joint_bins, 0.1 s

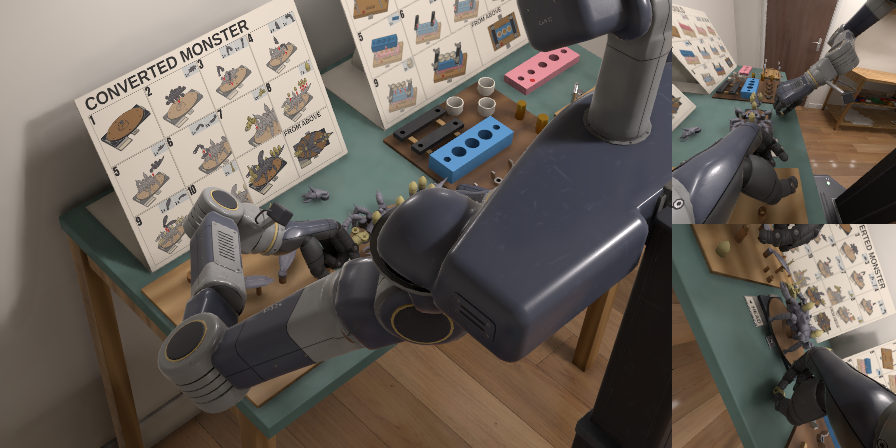R joints 83 48 -143 118 -15 -64 47, 348 -179 17, 15 -32 -94, 91 41 0, 0, tips 15 37 122, 16 58 123, 7 44 71, -10 40 63, -21 39 57. L joints 39 55 -92 68 115 -79 -40, 367 53 79, -69 -17 -70, -23 97 0, 13, tips 15 -27 125, 15 -67 126, 7 -44 74, -10 -40 66, -21 -39 60. Torso joints 648. Base. Camera -402 787 1345, 50 -46 -73, -66 -75 1

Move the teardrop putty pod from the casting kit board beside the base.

129 131 131 128 134 134 127 0 127 122 130 127 134 130 128 128 128 128 128 127 128 128 128 128 128 128 128 128 128 128 36 128 128 128 128 128 128 128 128 128 128 128 128 128 128 128 128 128 128 128
